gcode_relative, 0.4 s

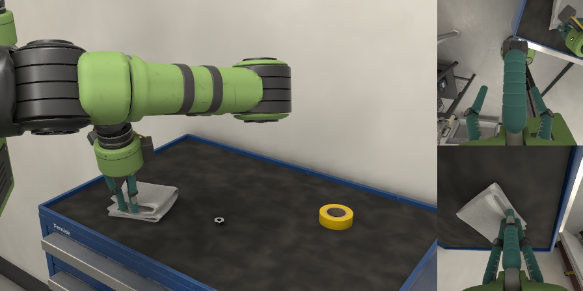R 370 -269 988, 15 -8 -98, -89 43 -17, 15. L 409 -60 1207, 0 0 -100, 0 -100 0, 102. Camera -570 -331 1517, 91 -11 -41, -13 -99 -2

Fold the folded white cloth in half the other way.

T1 G91 G1 X6.1 Y-2.9 Z0.1 A0.0 B0.0 C0.0 S8.1
